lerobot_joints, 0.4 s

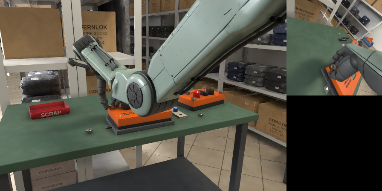R joints -18 40 70 -35 -96 65, 759 108 77, 0 0 -100, 58 -82 0, 28, tips 20 32 149, 31 80 150, 8 80 150, -13 48 79. Torso joints 661. Base. Camera -110 280 367, 90 -32 -28, -34 -94 0
{"j1.pos": -18.4, "j2.pos": 39.8, "j3.pos": 69.7, "j4.pos": -35.5, "j5.pos": -95.8, "j6.pos": 65.2, "grip.pos": 25, "thumb_x.pos": 19.9, "thumb_y.pos": 32.3, "thumb_z.pos": 148.9, "index_x.pos": 30.8, "index_y.pos": 79.7, "index_z.pos": 149.7, "middle_x.pos": 7.7, "middle_y.pos": 80.0, "middle_z.pos": 149.6, "ring_x.pos": -13.3, "ring_y.pos": 48.1, "ring_z.pos": 79.3, "t1.pos": 660.9, "forward.pos": 0.0, "left.pos": 0.0, "turn_left.pos": 0.0}

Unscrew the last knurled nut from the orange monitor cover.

{"j1.pos": -18.4, "j2.pos": 39.8, "j3.pos": 69.8, "j4.pos": -35.5, "j5.pos": -95.8, "j6.pos": 64.9, "grip.pos": 16, "thumb_x.pos": 19.9, "thumb_y.pos": 38.4, "thumb_z.pos": 148.9, "index_x.pos": 30.8, "index_y.pos": 75.6, "index_z.pos": 149.7, "middle_x.pos": 7.7, "middle_y.pos": 76.0, "middle_z.pos": 149.6, "ring_x.pos": -13.3, "ring_y.pos": 48.3, "ring_z.pos": 79.1, "t1.pos": 661.0, "forward.pos": 0.0, "left.pos": 0.0, "turn_left.pos": 0.0}
